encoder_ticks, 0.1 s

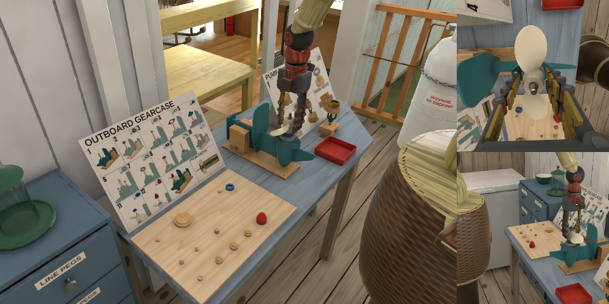R joints 3 26 37 89 -1 27 -106, 580 -30 202, 0 -1 -100, -97 -24 0, 49. Torso joints 414. Base. Camera -74 651 764, 67 -45 -60, -56 -83 0
2082,2343,2473,3061,2037,2360,839,49,414,0,0,2048

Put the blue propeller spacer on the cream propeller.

2082,2327,2468,3070,2038,2372,839,49,414,0,0,2048
